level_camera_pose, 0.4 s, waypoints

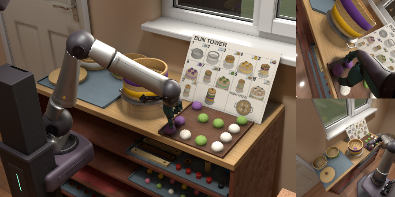R 45 982 1442, 9 100 0, -1 0 100, 60, tips 15 9 124, 24 84 125, 6 84 125, -9 40 66, -21 39 60. Base. Camera 1045, -2 52 86, 100 5 0
R511745611509600500499500600060t500500500i500500500m500500500r500500500l500500500 B500500500

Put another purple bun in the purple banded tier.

R511752610509600500499500600049t500506500i500495500m500495500
